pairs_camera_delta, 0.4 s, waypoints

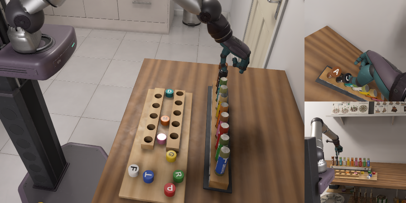R 284 -113 939, 0 75 66, 98 13 -14, 27, tips 15 18 124, 15 76 126, 6 43 74, -10 40 66, -21 39 59. Base. Camera 685, -1 -76 -65

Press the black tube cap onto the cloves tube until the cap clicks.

position x=-7 y=-9 z=-5 rotation rx=-0.4 ry=+0.3 rz=-0.5 grip=+1 thumb thumb_x=+1 thumb_y=+1 thumb_z=+1 index index_x=+0 index_y=+0 index_z=+0 middle middle_x=+0 middle_y=+0 middle_z=+0 ring ring_x=+0 ring_y=+0 ring_z=+0 little little_x=+0 little_y=+0 little_z=+0 | base forward=+0 left=+0 turn_left=+0.0
